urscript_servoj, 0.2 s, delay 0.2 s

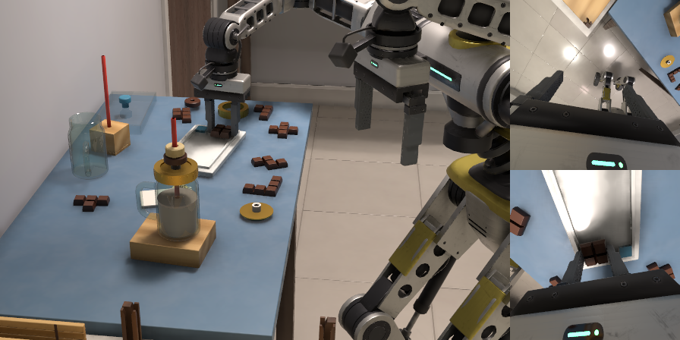R joints 117 69 -121 108 -83 82 -15, 409 -346 33, 1 0 -100, 76 -65 0, 42. L joints 149 47 -126 82 -55 107 -153, 420 320 296, 0 0 -100, 0 -100 0, 110. Torso joints 300. Base. Camera 966 1188 762, -34 -82 -45, -92 38 0
servoj([2.0447, 1.2097, -2.1167, 1.8767, -1.4457, 1.4235, -0.2544]) # right
rq_move(156) # right
servoj([2.5982, 0.8267, -2.1957, 1.4277, -0.9657, 1.8634, -2.6647]) # left
rq_move(0) # left
set_torso([0.300])
set_base([0.000, 0.000, 0.0000])

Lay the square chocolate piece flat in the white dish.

servoj([2.0430, 1.2098, -2.1176, 1.8765, -1.4464, 1.4213, -0.2548]) # right
rq_move(126) # right
